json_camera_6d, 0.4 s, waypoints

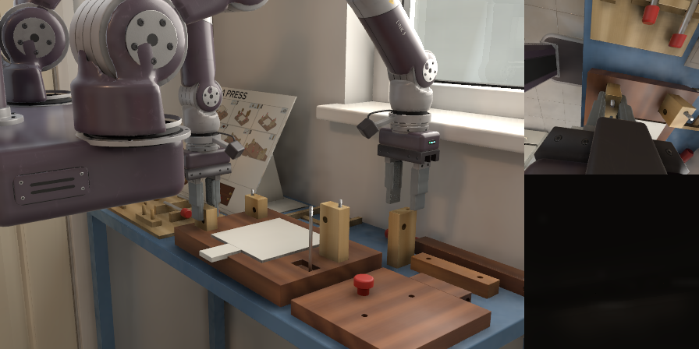R 250 43 1025, 0 97 23, 60 18 -78, 43. L -109 72 1132, 2 97 22, 81 -15 57, 23. Base. Camera 409, -1 -97 -24
{"right": {"position": [0.250, 0.043, 1.025], "rotation": [0.798, -0.141, 0.585, 0.602, 0.183, -0.777], "gripper": 0.043}, "left": {"position": [-0.109, 0.072, 1.132], "rotation": [-0.592, -0.171, 0.788, 0.806, -0.147, 0.574], "gripper": 0.023}, "base": [0.000, 0.000, 0.000]}

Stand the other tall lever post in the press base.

{"right": {"position": [0.248, 0.072, 1.034], "rotation": [0.802, -0.146, 0.579, 0.597, 0.190, -0.779], "gripper": 0.043}, "left": {"position": [-0.109, 0.072, 1.132], "rotation": [-0.592, -0.171, 0.788, 0.806, -0.146, 0.574], "gripper": 0.000}, "base": [0.000, 0.000, 0.000]}
